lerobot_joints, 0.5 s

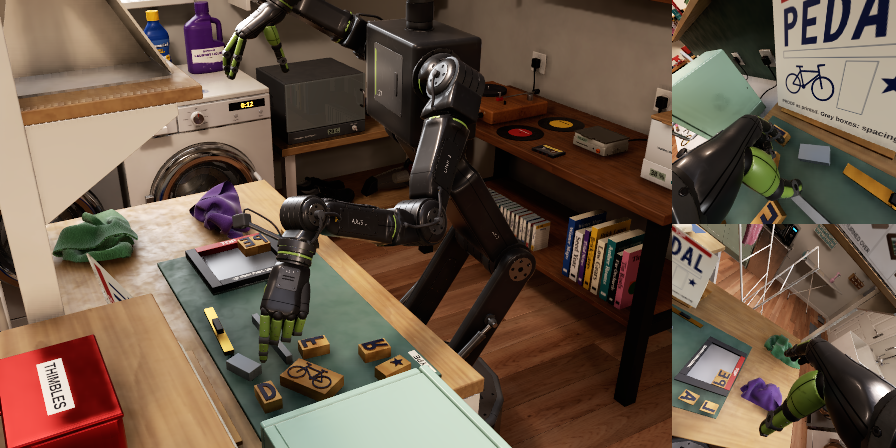R joints 120 9 -79 96 -96 101 -95, 424 52 398, 0 0 -100, 100 0 0, 96, tips 15 -12 123, 21 106 124, 4 106 125, -13 107 122, -28 104 102. L joints 33 33 9 75 3 -80 51, 562 555 69, 20 -8 -98, -41 -91 -1, 41, tips 15 -8 125, 15 -85 125, 6 -43 74, -10 -40 66, -21 -39 60. Torso joints 457. Base. Camera 790 1551 788, -30 -84 -44, -94 34 -2
{"right_j1.pos": 119.6, "right_j2.pos": 9.2, "right_j3.pos": -78.5, "right_j4.pos": 95.6, "right_j5.pos": -96.5, "right_j6.pos": 100.9, "right_j7.pos": -94.9, "right_grip.pos": 100, "right_thumb_x.pos": 14.9, "right_thumb_y.pos": -12.0, "right_thumb_z.pos": 123.1, "right_index_x.pos": 21.1, "right_index_y.pos": 105.6, "right_index_z.pos": 124.2, "right_middle_x.pos": 3.9, "right_middle_y.pos": 106.3, "right_middle_z.pos": 125.3, "right_ring_x.pos": -12.6, "right_ring_y.pos": 106.7, "right_ring_z.pos": 121.6, "right_little_x.pos": -28.2, "right_little_y.pos": 104.4, "right_little_z.pos": 102.2, "left_j1.pos": 33.4, "left_j2.pos": 32.6, "left_j3.pos": 8.6, "left_j4.pos": 75.0, "left_j5.pos": 2.7, "left_j6.pos": -80.0, "left_j7.pos": 50.7, "left_grip.pos": 43, "left_thumb_x.pos": 15.1, "left_thumb_y.pos": -8.4, "left_thumb_z.pos": 124.6, "left_index_x.pos": 14.5, "left_index_y.pos": -85.1, "left_index_z.pos": 125.2, "left_middle_x.pos": 6.2, "left_middle_y.pos": -43.5, "left_middle_z.pos": 74.1, "left_ring_x.pos": -9.8, "left_ring_y.pos": -40.2, "left_ring_z.pos": 65.7, "left_little_x.pos": -21.4, "left_little_y.pos": -38.7, "left_little_z.pos": 59.6, "t1.pos": 457.4, "forward.pos": 0.0, "left.pos": 0.0, "turn_left.pos": 0.0}

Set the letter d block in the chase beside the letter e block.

{"right_j1.pos": 119.6, "right_j2.pos": 9.2, "right_j3.pos": -78.5, "right_j4.pos": 95.7, "right_j5.pos": -96.4, "right_j6.pos": 100.9, "right_j7.pos": -94.9, "right_grip.pos": 100, "right_thumb_x.pos": 14.9, "right_thumb_y.pos": -12.0, "right_thumb_z.pos": 123.1, "right_index_x.pos": 21.1, "right_index_y.pos": 105.6, "right_index_z.pos": 124.3, "right_middle_x.pos": 3.9, "right_middle_y.pos": 106.3, "right_middle_z.pos": 125.3, "right_ring_x.pos": -12.6, "right_ring_y.pos": 106.7, "right_ring_z.pos": 121.6, "right_little_x.pos": -28.2, "right_little_y.pos": 104.3, "right_little_z.pos": 102.2, "left_j1.pos": 46.5, "left_j2.pos": 31.4, "left_j3.pos": 8.7, "left_j4.pos": 50.2, "left_j5.pos": -15.1, "left_j6.pos": -73.0, "left_j7.pos": 74.8, "left_grip.pos": 43, "left_thumb_x.pos": 15.1, "left_thumb_y.pos": -8.2, "left_thumb_z.pos": 124.6, "left_index_x.pos": 14.5, "left_index_y.pos": -85.3, "left_index_z.pos": 125.2, "left_middle_x.pos": 6.2, "left_middle_y.pos": -43.6, "left_middle_z.pos": 73.8, "left_ring_x.pos": -9.8, "left_ring_y.pos": -40.3, "left_ring_z.pos": 65.6, "left_little_x.pos": -21.1, "left_little_y.pos": -38.7, "left_little_z.pos": 59.6, "t1.pos": 457.4, "forward.pos": 0.1, "left.pos": -0.1, "turn_left.pos": 0.0}
